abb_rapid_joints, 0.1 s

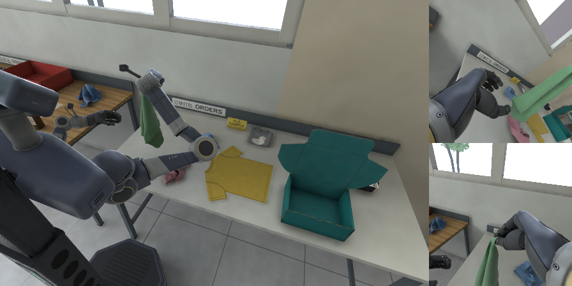R joints 37 94 -49 101 65 -72 67, 540 -41 452, 30 58 -76, 93 0 38, 0, tips 15 40 126, 21 51 126, 4 49 126, -13 47 121, -28 49 110. L joints 61 21 -40 106 81 -68 32, 499 163 230, 14 -98 -17, -99 -14 0, 50, tips 15 -14 125, 21 -79 125, 4 -79 125, -13 -80 122, -28 -81 109. Torso joints 547. Base. Camera -229 -618 923, 72 23 -66, 33 -94 4
T_ROB_R: MoveAbsJ [36.6,93.5,-48.8,100.9,64.6,-72.2,67.1], vmax, fine, tool0;
T_ROB_R: g_MoveTo 0.0;
T_ROB_R: Set_thumb [14.5,39.9,125.7];
T_ROB_R: Set_index [21.4,50.9,125.8];
T_ROB_R: Set_middle [3.5,49.3,125.7];
T_ROB_R: Set_ring [-12.8,46.9,121.2];
T_ROB_R: Set_little [-27.7,49.1,109.6];
T_ROB_L: MoveAbsJ [60.6,21.0,-40.4,105.8,81.2,-68.2,32.2], vmax, fine, tool0;
T_ROB_L: g_MoveTo 49.9;
T_ROB_L: Set_thumb [15.1,-14.4,124.8];
T_ROB_L: Set_index [21.1,-79.2,125.2];
T_ROB_L: Set_middle [4.1,-79.5,125.1];
T_ROB_L: Set_ring [-12.8,-79.6,122.0];
T_ROB_L: Set_little [-27.8,-81.4,109.5];
Set_torso [546.5];
Set_base [0.0,0.0,0.0];

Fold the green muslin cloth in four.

T_ROB_R: Set_thumb [16.1,53.5,121.0];
T_ROB_R: Set_index [20.4,43.3,122.9];
T_ROB_R: Set_middle [3.9,46.4,124.3];
T_ROB_R: Set_ring [-12.7,47.4,121.6];
T_ROB_R: Set_little [-27.6,49.7,109.5];
T_ROB_L: g_MoveTo 49.6;
T_ROB_L: Set_thumb [15.2,-14.5,124.8];
T_ROB_L: Set_index [21.1,-79.4,125.0];
T_ROB_L: Set_middle [4.1,-79.3,124.9];
T_ROB_L: Set_ring [-12.8,-79.7,122.0];
T_ROB_L: Set_little [-28.2,-80.8,109.6];
